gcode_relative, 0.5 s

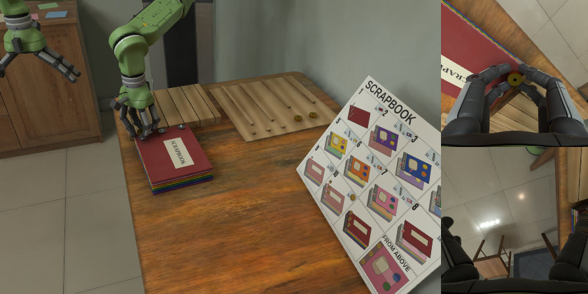R 549 -300 197, 0 0 -100, -7 100 0, 126, tips 18 -100 127, 18 103 129, -18 101 129, -18 -103 128. L 574 -31 62, 0 0 -100, -48 -87 0, 12, tips 19 14 147, 18 -14 146, -18 -14 147, -18 15 147. Base. Camera 1448 226 654, -81 -3 -59, -4 100 0

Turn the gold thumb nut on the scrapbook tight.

T2 G91 G1 X0.8 Y-0.3 Z0.2 A0.0 B0.2 C41.5 S0.1
T2 M100 (thumb) 0.0 -10.5 -0.3
T2 M100 (index) 0.0 7.7 0.6
T2 M100 (middle) 0.0 8.0 0.1
T2 M100 (ring) 0.0 -9.3 1.0
